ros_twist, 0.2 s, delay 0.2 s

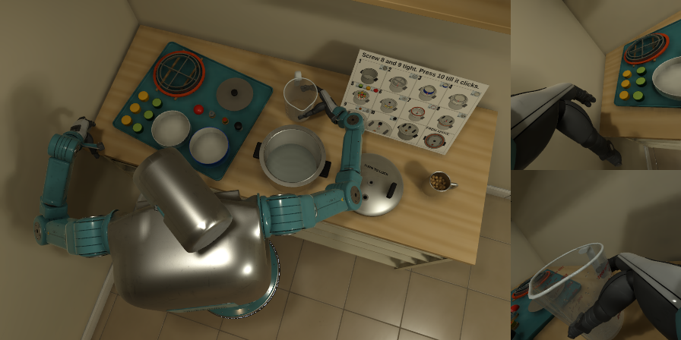R 527 -381 81, 22 88 -42, 97 -23 3, 96, tips 17 -15 122, 21 104 124, 4 102 125. L 418 350 202, 0 1 -100, -99 -17 0, 96, tips 15 12 123, 21 -106 124, 4 -106 125. Base. Camera -137 -198 1395, 30 1 -95, -11 -99 -5

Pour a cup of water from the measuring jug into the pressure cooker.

right_twist: {linear: {x: 0.000, y: 0.000, z: -0.010}, angular: {x: 0.00, y: 0.00, z: 0.00}}
right_gripper: {position: 0.088}
right_thumb: {thumb_x: 0.000, thumb_y: 0.000, thumb_z: 0.000}
right_index: {index_x: 0.000, index_y: 0.000, index_z: 0.000}
right_middle: {middle_x: 0.000, middle_y: 0.000, middle_z: 0.000}
left_twist: {linear: {x: 0.000, y: 0.000, z: 0.000}, angular: {x: 0.00, y: 0.00, z: 0.00}}
left_gripper: {position: 0.096}
left_thumb: {thumb_x: 0.000, thumb_y: 0.000, thumb_z: 0.000}
left_index: {index_x: 0.000, index_y: 0.000, index_z: 0.000}
left_middle: {middle_x: 0.000, middle_y: 0.000, middle_z: 0.000}
cmd_vel: {linear: {x: 0.000, y: 0.000}, angular: {z: 0.00}}
